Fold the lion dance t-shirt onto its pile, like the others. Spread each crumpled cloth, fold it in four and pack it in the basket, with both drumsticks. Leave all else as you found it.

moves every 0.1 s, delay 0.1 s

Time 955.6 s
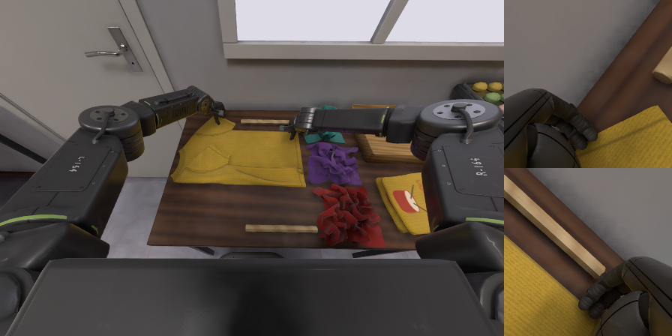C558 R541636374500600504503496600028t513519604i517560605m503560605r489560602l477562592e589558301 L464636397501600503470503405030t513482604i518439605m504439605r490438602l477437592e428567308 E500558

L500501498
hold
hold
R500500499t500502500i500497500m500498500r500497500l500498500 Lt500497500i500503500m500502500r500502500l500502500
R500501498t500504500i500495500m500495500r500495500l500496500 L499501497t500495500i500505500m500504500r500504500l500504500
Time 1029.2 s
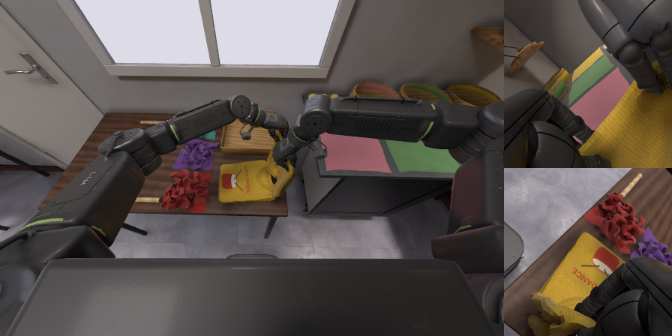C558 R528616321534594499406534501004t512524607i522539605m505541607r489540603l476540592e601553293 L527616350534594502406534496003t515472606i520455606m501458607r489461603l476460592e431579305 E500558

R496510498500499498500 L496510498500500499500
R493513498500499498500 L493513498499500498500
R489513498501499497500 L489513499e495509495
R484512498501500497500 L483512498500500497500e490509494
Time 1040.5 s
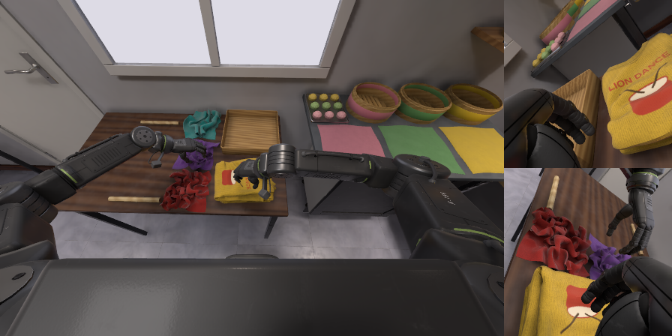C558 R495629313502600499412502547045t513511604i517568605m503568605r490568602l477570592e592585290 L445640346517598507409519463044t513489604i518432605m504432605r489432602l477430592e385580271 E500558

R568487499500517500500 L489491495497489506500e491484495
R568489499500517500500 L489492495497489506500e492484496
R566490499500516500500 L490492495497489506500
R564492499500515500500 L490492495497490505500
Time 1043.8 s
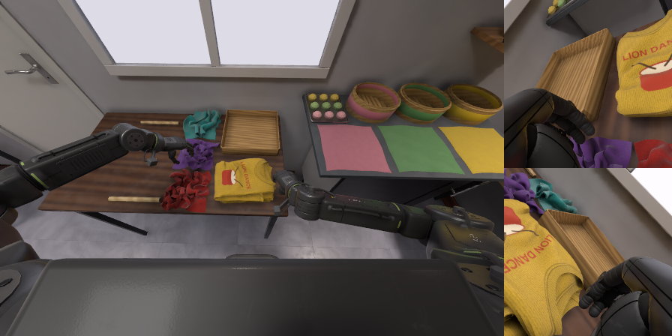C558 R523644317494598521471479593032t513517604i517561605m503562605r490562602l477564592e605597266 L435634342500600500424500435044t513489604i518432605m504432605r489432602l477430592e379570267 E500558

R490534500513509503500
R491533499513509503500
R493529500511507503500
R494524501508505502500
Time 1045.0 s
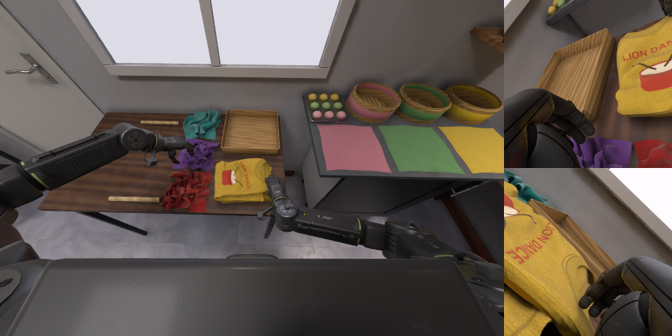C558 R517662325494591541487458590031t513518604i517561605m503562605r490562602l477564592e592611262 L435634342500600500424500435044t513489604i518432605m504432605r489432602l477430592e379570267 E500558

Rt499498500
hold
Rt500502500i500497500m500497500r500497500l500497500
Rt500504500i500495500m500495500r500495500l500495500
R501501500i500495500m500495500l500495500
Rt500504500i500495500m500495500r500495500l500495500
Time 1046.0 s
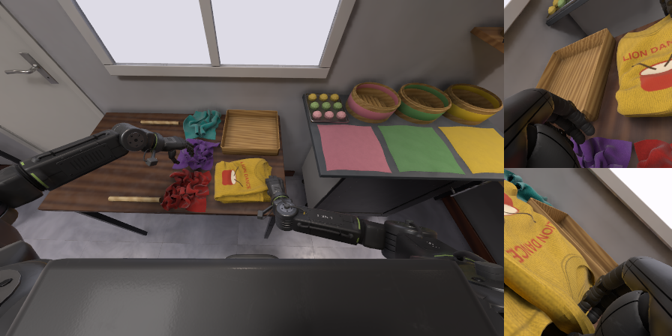C558 R517662325494591541487458590016t513524604i517553606m503553606r490553602l477555592e592611262 L435634342500600500424500435044t513489604i518432605m504432605r489432602l477430592e379570267 E500558

Rt500504500i500494500m500494500r500495500l500495500
Rt500504500i500494500m500494500r500495500l500495500
Rt500505500i500493499m500494499r500495500l500495500
R500499500501500501500t499505500i500492499m500494500r500495500l500495500
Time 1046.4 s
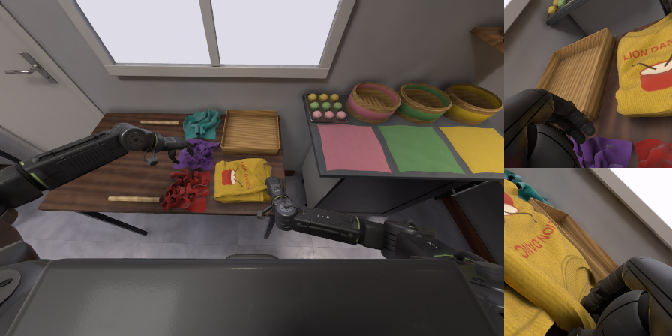C558 R517662325494591541487458590006t513528605i518547606m503546606r490547602l477549592e592611262 L435634342500600500424500435044t513489604i518432605m504432605r489432602l477430592e379570267 E500558

Rt499506500i500492498m500494500r500495500l500495500
Rt500508500r500495500l500495500
Rt500509497m500497498r500495500l500496500
R501501499t501516495i499491496m501494497l500497500
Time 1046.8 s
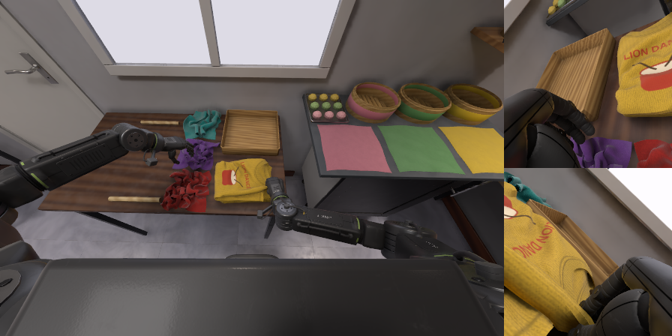C558 R517662325494591542487457590001t513529606i518543606m503541607r489541602l477543592e592611262 L435634342500600500424500435044t513489604i518432605m504432605r489432602l477430592e379570267 E500558

Rt502522492i498487495m501493496
Rt502523492
hold
hold
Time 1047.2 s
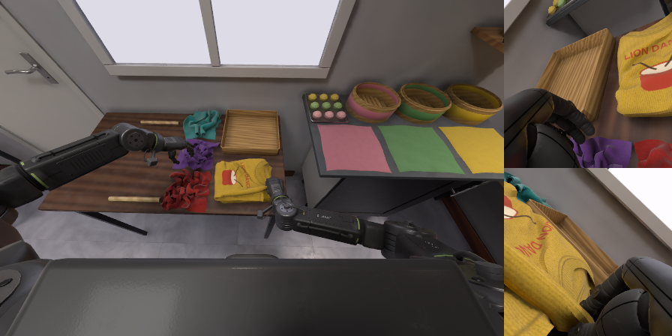C558 R517662325494590542487457590000t513530606i518544606m503541606r490538602l477540592e592611262 L435634342500600500424500435044t513489604i518432605m504432605r489432602l477430592e379570267 E500558

hold
R501500499t502522492
R501499498
R501497497
R501495496500501499500
R501493494e502498502
R502492493500502499500
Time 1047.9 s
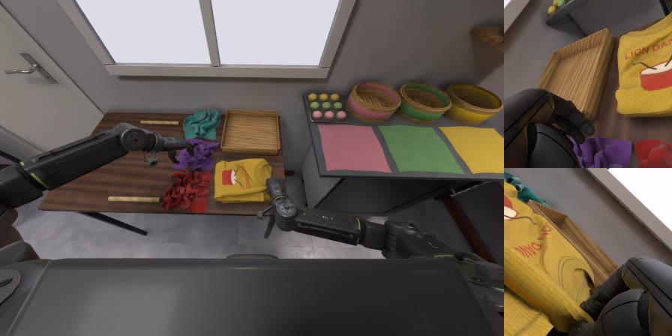C558 R517662325494590542487457590000t513530606i518543606m503541606r490538602l477540592e592611262 L435634342500600500424500435044t513489604i518432605m504432605r489432602l477430592e379570267 E500558

R502493492500503500500
R502495490500504500500
R502497489500505500500
R502499488500505500500
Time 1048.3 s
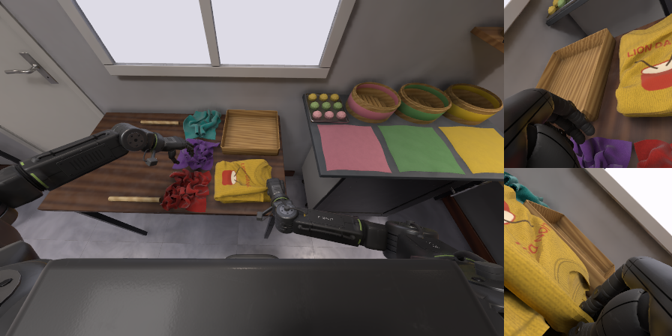C558 R517660323496591542489458590000t512530606i518543606m503541606r490538602l477540592e592611261 L435633342500600500424500435044t513489604i518432605m504432605r489432602l477430592e379570267 E500558

R503500487500505500500
R503501487500505500500e497507487
R503502488e497507485
R503502491e498506486
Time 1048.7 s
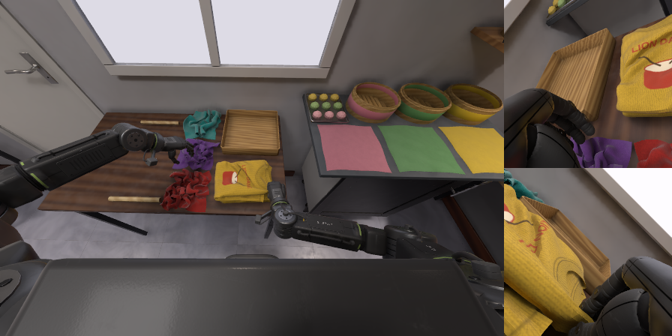C558 R518660319498591542494458590000t512530606i518543606m503541606r490538602l477540592e592612259 L435633342500600500424500435044t513489604i518432605m504432605r489432602l477430592e379570267 E500558

R502504492
R502504494
hold
hold
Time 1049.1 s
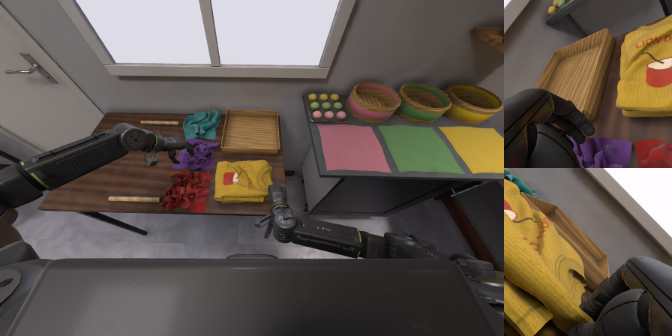C558 R518661317499591542495458590000t512530606i518543606m503541606r490538602l477540592e591614255 L435634342500600500424500435044t513489604i518432605m504432605r489432602l477430592e379570267 E500558

hold
hold
R500499500
R500499501500501501500t501514495i500494498m501499499r499506501l498505501
R500498503t500498499i501509501m500513501r499516501l497517502
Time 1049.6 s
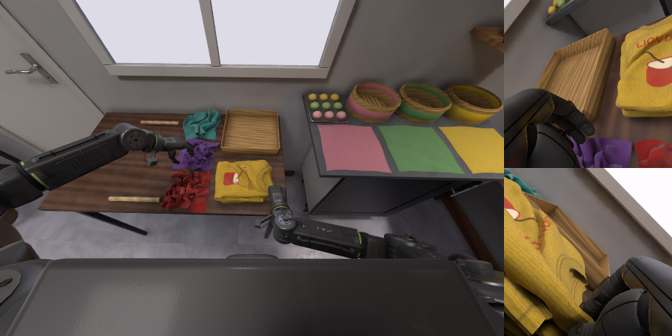C558 R518661317499591542495458590000t512530606i518543606m503541606r489538602l477540592e591614255 L435634342500600500424500435044t513489604i518432605m504432605r489432602l477430592e379570267 E500558

Rt500485499i500520500m500520500r498524500l499523501
R501498502t500482498i499522499m500522498r500521500l501521499
Rt500485499i499517498m501514498r501512499l502512498
Ri500508499r502506499l502506498
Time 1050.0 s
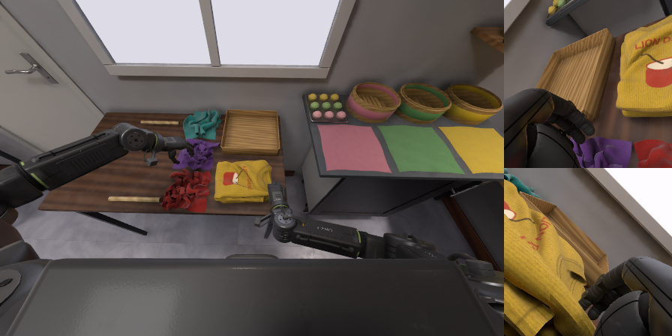C558 R518661318498591542496458591027t512519605i518558607m503559606r488560603l475561593e591614255 L435634342500600500424500435044t513489604i518432605m504432605r489432602l477430592e379570267 E500558

R501499498499500500500t500498500m500502500
R503496490498500500500e503501492
R506493482495500500500r500501500l500501500e506501483
R509488479493499500500e509500478
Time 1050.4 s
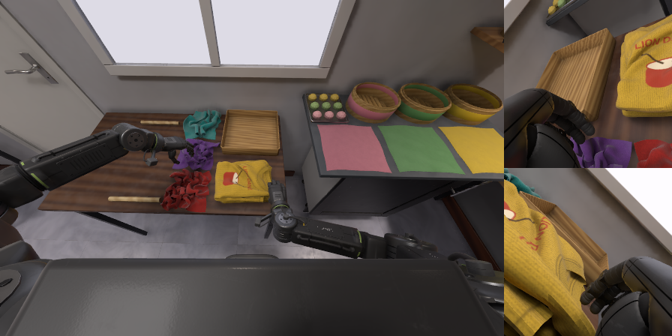C558 R519660316498591541497459591041t512513604i518566606m503566605r490566602l477567591e591614255 L435634342500600500424500435044t513489604i518432605m504432605r489432602l477430592e379570267 E500558

R511483481491499500500e511497480
R513478485489498499500e514493489
R513475488488496499500
R513474490487493499500
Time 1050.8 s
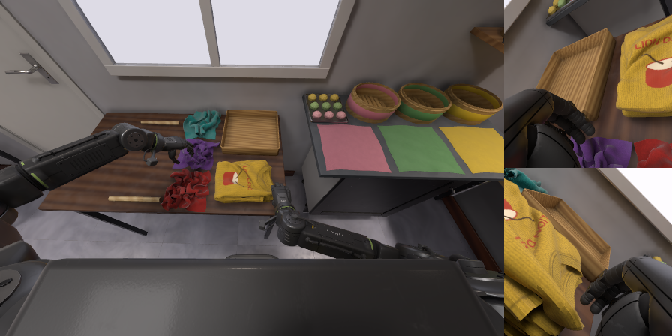C558 R521656311498594534496466594041t512513604i518566606m503566605r490566602l477568591e594613249 L435634342500600500424500435044t513489604i518432605m504432605r489432602l477430592e379570267 E500558

R513473492487491499500
R512473494487489498500
R511473496488488498500
R509476497489487498500
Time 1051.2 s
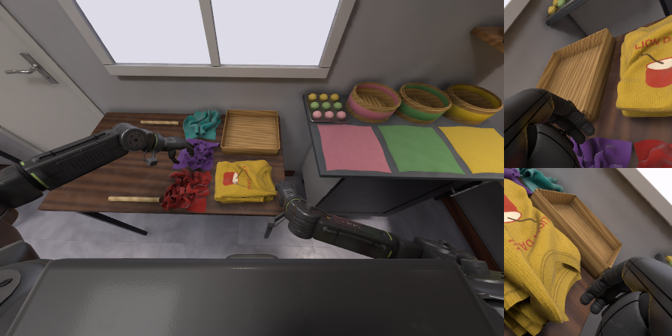C558 R525648308497598519486481597041t512513604i518566606m503566605r490566602l477568591e601608251 L435634342500600500424500435044t513489604i518432605m504432605r489432602l477430592e379570267 E500558

R508479498491488498500
hold
R503491499496495499500
R502496499
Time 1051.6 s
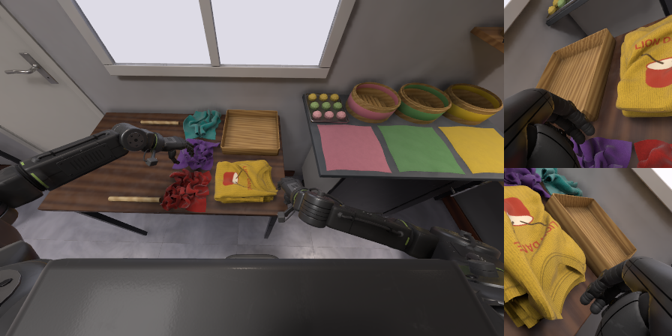C558 R527642307498600509475490596041t512513604i518566606m503566605r490566602l477568591e606601255 L435634342500600500424500435044t513489604i518432605m504432605r489432602l477430592e379570267 E500558

hold
hold
hold
R498500502499498500500
R495500505499495500500
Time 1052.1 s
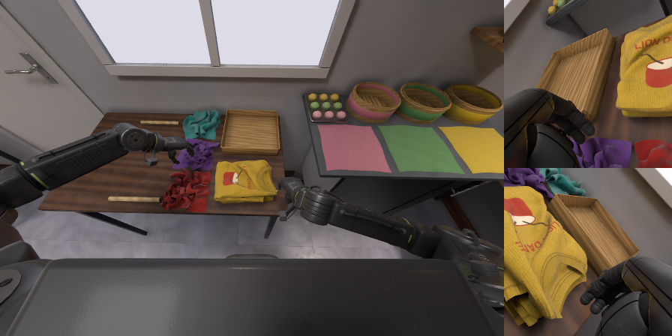C558 R528641307498600508474492596041t512513604i518566606m503566605r490566602l477568591e607600256 L435634342500600500424500435044t513489604i518432605m504432605r489432602l477430592e379570267 E500558

R492500508498492499500
R491500510497490499500
R490500512496489499500
R489500513496487499500
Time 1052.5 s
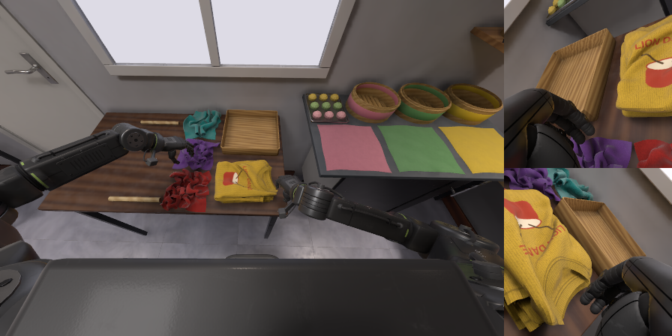C558 R526641309498600506469493595041t512513604i518566606m503566605r490566602l477568591e606600258 L435634342500600500424500435044t513489604i518432605m504432605r489432602l477430592e379570267 E500558

R488500514496486498500
R487499516496485498500
R487500517495484497500
R487500518495483497500
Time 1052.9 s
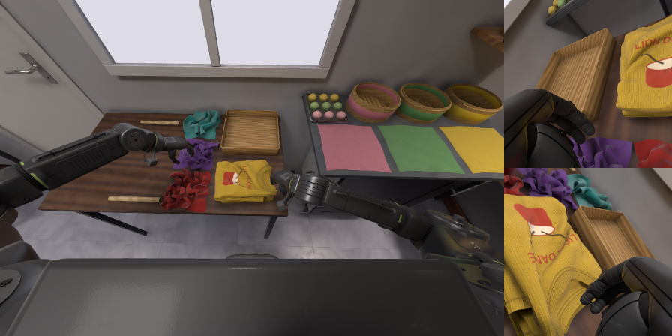C558 R522642314500600501454499589041t512513604i518566606m503566605r490566602l477568591e604599264 L435634342500600500424500435044t513489604i518432605m504432605r489432602l477430592e379570267 E500558

R486501519495483497500
R486501520496482497500e487491528
R486502520496482497500e486490529
R488502521496481496500e485489529
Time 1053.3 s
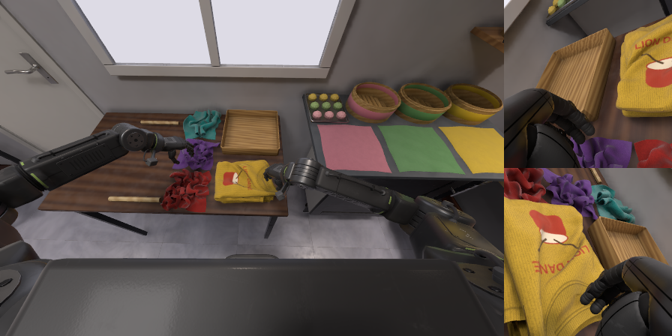C558 R518642319503600496439505579041t512513604i518566606m503566605r490566602l477568591e600598272 L435634342500600500424500435044t513489604i518432605m504432605r489432602l477430592e379570267 E500558

R488502521496481496500
R489502522496480496500
R489502522497480496500
R490503522497480496500
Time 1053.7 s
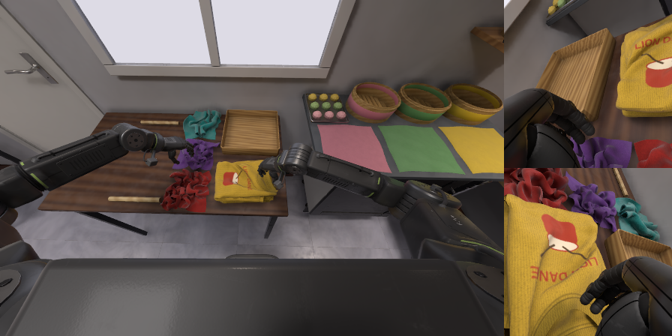C558 R515643325508599493427511567041t512513604i518566606m503566605r490566602l477568591e595595280 L435634342500600500424500435044t513489604i518432605m504432605r489432602l477430592e379570267 E500558

R491503522497480495500
R491504523497480495500
R492505524498479495500
R492506525498478495500
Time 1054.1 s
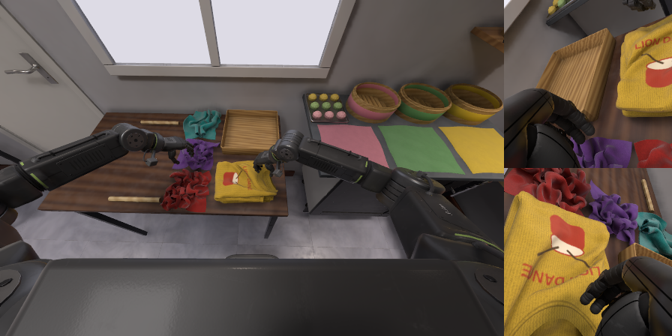C558 R512645333516598491414518547041t512513604i518566606m503566605r490566602l477568591e589592288 L435634342500600500424500435044t513489604i518432605m504432605r489432602l477430592e379570267 E500558

R493507525499478495500
R494508523499480495500
R495509519499483496500
R496509515500486496500
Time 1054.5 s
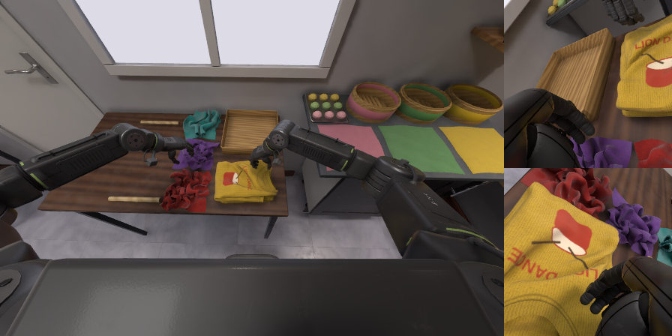C558 R510647341523597493406524526041t512513604i518566606m503566605r490566602l477568591e580590294 L435634342500600500424500435044t513489604i518432605m504432605r489432602l477430592e379570267 E500558

R497511510500490497500
R499513506
R500517503501497499500
R501519501
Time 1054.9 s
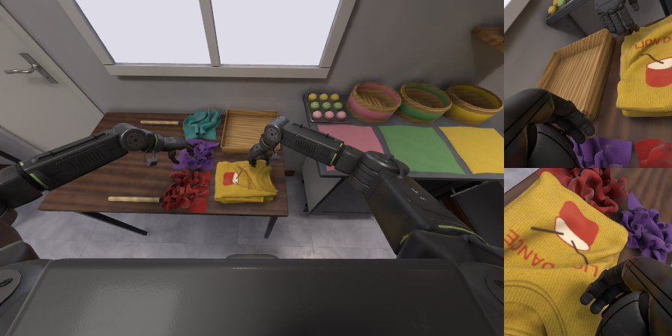C558 R508650345527596496405527514041t512513604i518566606m503566605r490566602l477568591e574590297 L435634342500600500424500435044t513489604i518432605m504432605r489432602l477430592e379570267 E500558

R501516500
hold
hold
hold
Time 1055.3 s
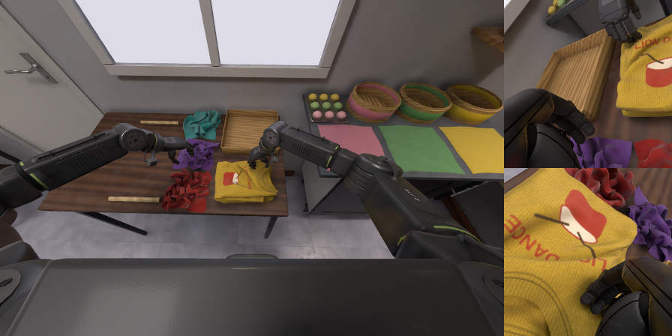C558 R508655345527596497405528513041t512513604i518566606m503566605r490566602l477568591e572592297 L435634342500600500424500435044t513489604i518432605m504432605r489432602l477430592e379570267 E500558

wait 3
R501500499
hold
hold
R501500499
R501501499
hold
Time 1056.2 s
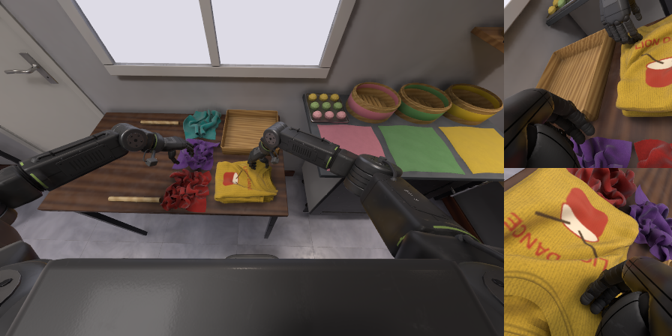C558 R509656345527596497405528513041t512513604i518566606m503566605r490566602l477568591e572592296 L435634342500600500424500435044t513489604i518432605m504432605r489432602l477430592e379570267 E500558

hold
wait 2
R502499499
R504500499
R506500500
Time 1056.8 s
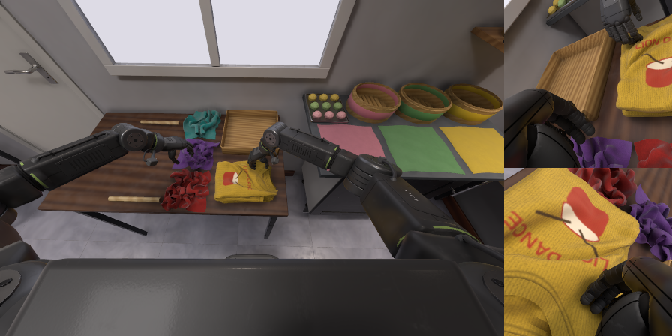C558 R509656345527596497405528513041t512513604i518566606m503566605r490566602l477568591e572592296 L435634342500600500424500435044t513489604i518432605m504432605r489432602l477430592e379570267 E500558

R508501500
R508501500
R508501500
R508500500
